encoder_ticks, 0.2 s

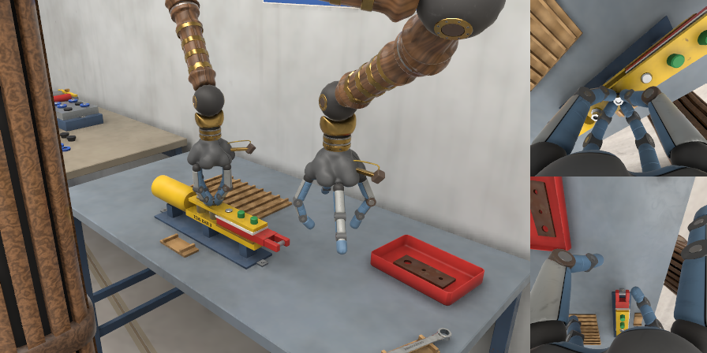R joints 63 85 -129 121 63 -60 -68, 488 -316 201, 0 0 -100, -71 70 0, 79, tips 0 -50 179, 144 0 160, 0 49 179, -144 0 160. L joints 16 91 -146 113 61 -39 -153, 472 93 134, 0 0 -100, 10 -99 0, 14, tips 0 17 179, 18 -2 179, 0 -17 179, -17 1 179. Torso joints 634. Base. Camera -339 -927 735, 65 65 -38, 71 -71 0
2766,3014,581,3422,2760,1363,1270,79,0,-50,179,144,0,160,0,49,179,-144,0,160,2227,3089,388,3336,2744,1599,302,14,0,17,179,18,-2,179,0,-17,179,-17,1,179,634,0,0,2048

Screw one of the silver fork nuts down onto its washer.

2766,3014,582,3421,2760,1363,1270,80,0,-50,179,147,0,156,0,50,179,-146,0,157,2248,3076,407,3336,2746,1576,372,15,0,18,178,19,-2,178,0,-18,178,-19,1,178,634,0,0,2048
